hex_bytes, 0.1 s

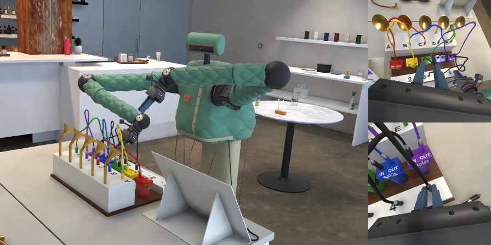R -317 687 2020, -60 71 -38, -54 0 84, 12. L -173 415 1834, -61 76 -25, -38 0 92, 23. Base. Camera 780, 2 25 97, 100 -6 0

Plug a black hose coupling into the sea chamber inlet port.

804810803800800800FF780380F7FA800800800CB7800800800
